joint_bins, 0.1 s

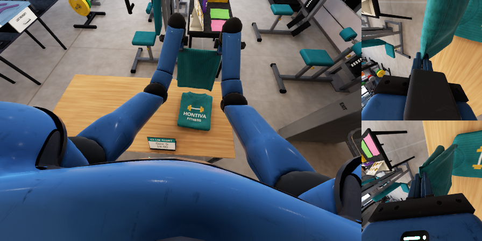R joints -9 55 66 -5 -89 -82, 802 -116 468, 53 0 -85, -85 0 -53, 7. L joints -9 56 65 -5 -89 -82, 804 117 466, 53 0 -85, -85 0 -53, 7. Torso joints 840. Base. Camera 92 12 945, 43 6 -90, 15 -99 0

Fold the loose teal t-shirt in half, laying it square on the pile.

128 128 127 128 128 128 18 128 128 128 128 128 128 16 128 128 128 128
